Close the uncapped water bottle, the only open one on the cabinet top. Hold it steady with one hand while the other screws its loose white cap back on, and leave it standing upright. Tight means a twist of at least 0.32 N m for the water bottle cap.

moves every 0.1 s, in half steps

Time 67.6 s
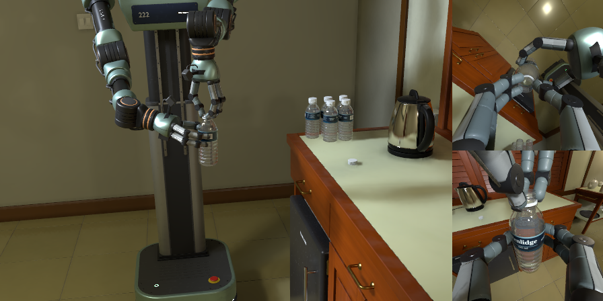C519 R485611606594526478477500403045t500469645i512530646m488531646e409568692 L486594606500600500422500562013t500515645i512486646m488485647e494543686

Ri500476493m500475493
Lm500517493
hold
Lt500486494i500510496m500514494
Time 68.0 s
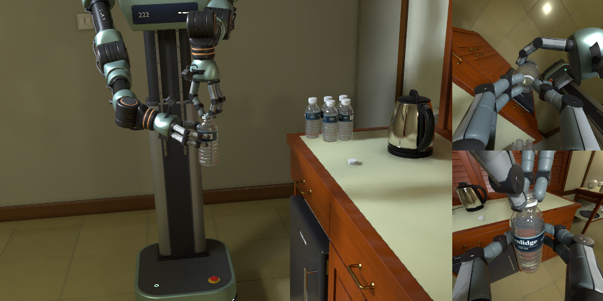C519 R485611606594526478477500403044t500470645i512530646m488531646e409568692 L486594606500600500422500562013t500516645i512486646m488485647e494543686

Lt500494498i500504499m500506498
L502496504500498500500t500501500i500499500m500499500
Lt500502500i500498500m500498500
Lt500502500i500497500m500497500
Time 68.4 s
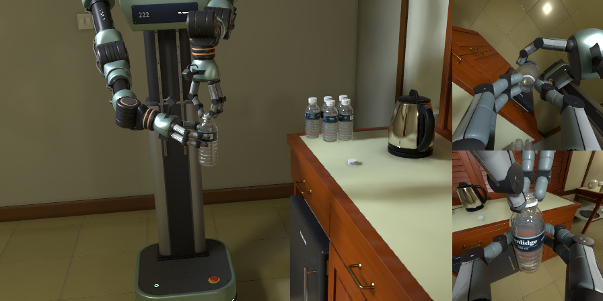C519 R485611606594526478477500403044t500470645i512530646m488531646e409568692 L487594606500600500421500561018t500518645i512484647m488483647e494543686

Lt500503500i500496500m500496500
Lt500510500i500488500m500490500
Lt500521499i500482500m500483500
Li500482500m500483500
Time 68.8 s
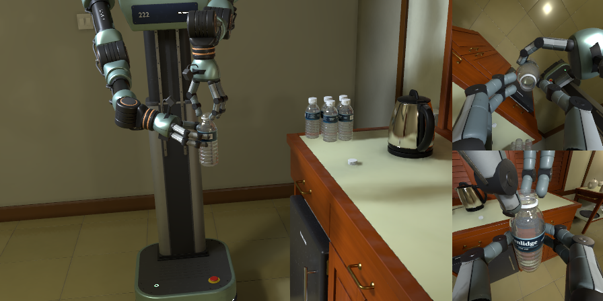C519 R485611606594526478477500403044t500470645i512530646m488531646e409568692 L487594606500600500421500561045t500533645i512471647m488470647e494543686

L499488506t500511500
L499478506500502500500
L515464507
L539456509
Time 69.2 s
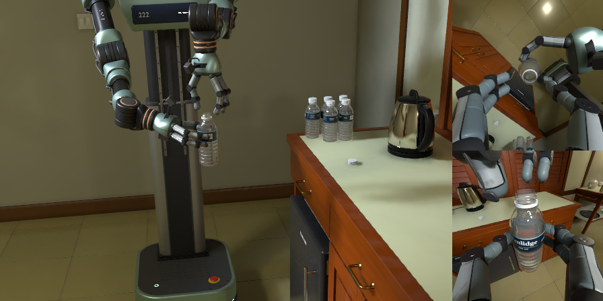C519 R485611606594526478477500403044t500470645i512530646m488531646e409568692 L489588606500600500422500562060t500539646i512462647m488462647e494542686

L575468514500492500500
L605488519500484500500
L619500522500478500500
L620502524500476500500
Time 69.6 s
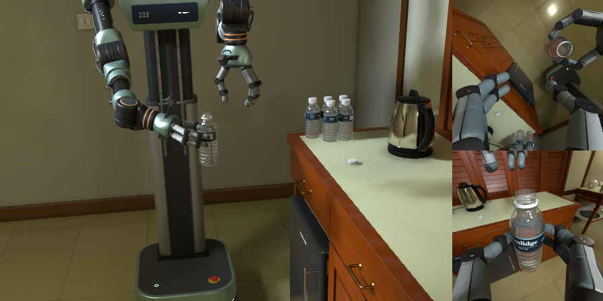C519 R485611606594526478477500403044t500470645i512530646m488531646e409568692 L511586609500600499414500552060t500539646i512462647m488462647e505547687

L618508530500476500500
L611512536500476500500
L609518541502476498500
L607522541502478498500
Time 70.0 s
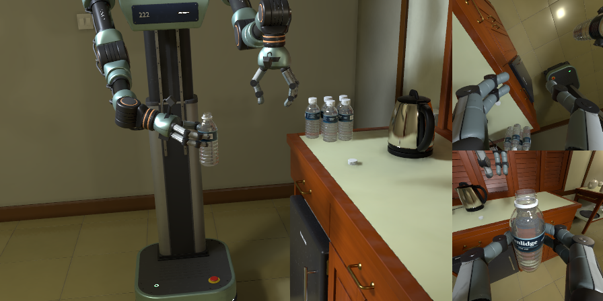C519 R486611606594526478477500403044t500470645i512530646m488531646e409568692 L536590616500600500407500536060t500539646i512462647m488462647e520553692

L601536545500478500500
L594554550500476500500
L586562551500476500500
L586564553500476500500
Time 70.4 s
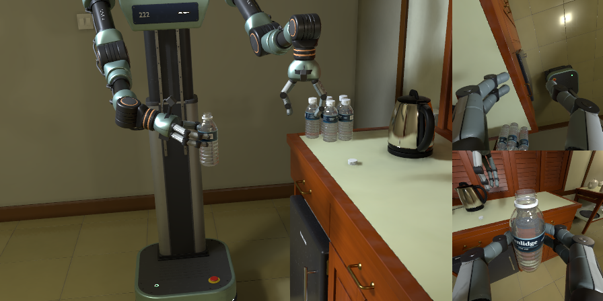C519 R486611606594526478477500403044t500470645i512530646m488531646e409568692 L557602627500600500402500518060t500539646i512462647m488462647e534559701

L580562555500476500500
L577562559500476498500
L577564563500478498500
L573562564498478500500
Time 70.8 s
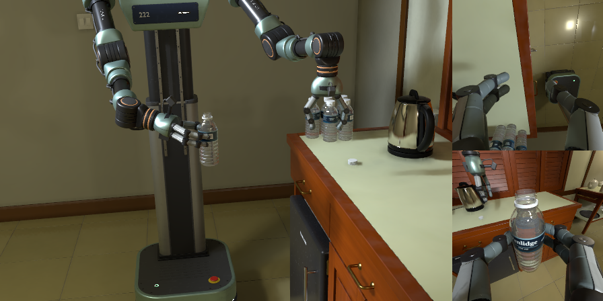C519 R486611606594526478477500403044t500470645i512530646m488531646e409567692 L575617639500600500400500501060t500539646i512462647m488462647e545564712

L571562566498476500500
L570564570500476498500
L564564574500478500500
L562566577500476500500
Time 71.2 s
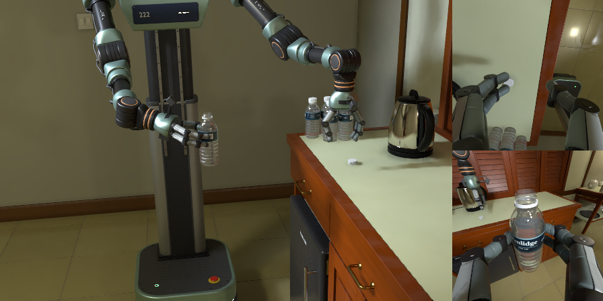C519 R486611606594526478477500403044t500470645i512530646m488531646e409567691 L590631654500600500401500483060t500539646i512462647m488462647e553566724

L556560573500480498500
L547550562498488498500
L534536549498494500500
L519522532500498500500
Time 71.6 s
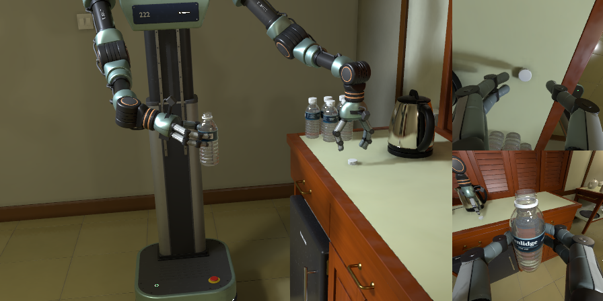C519 R486611606594526478477500403044t500470645i512530646m488531646e409567691 L600642666500600500403500475060t500539646i512462647m488462647e558566732

L507508515
hold
hold
hold
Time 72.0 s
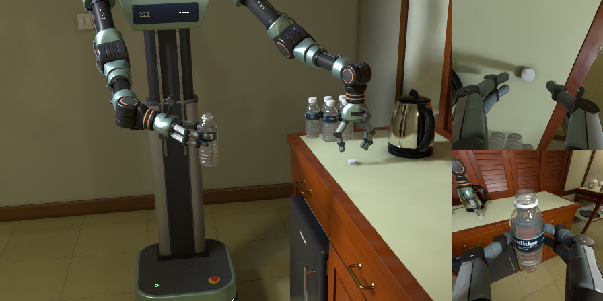C519 R486611606594526478477500403044t500470645i512530646m488531646e409567691 L600643667500600500403500475060t500539646i512462647m488462647e558566732

hold
hold
hold
L496496502
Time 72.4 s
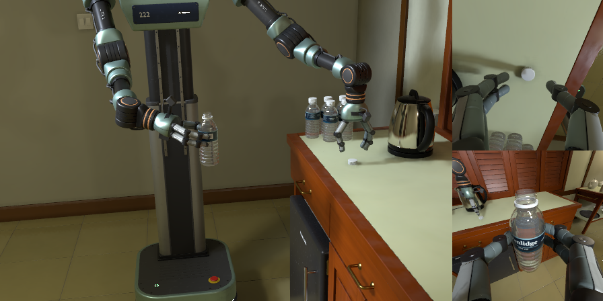C519 R486611606594526478477500403044t500470645i512530646m488531646e409567691 L600643667500600500403500475060t500539646i512462647m488462647e558566732

L494496499
hold
hold
L498498504t500499500i500501500m500501500
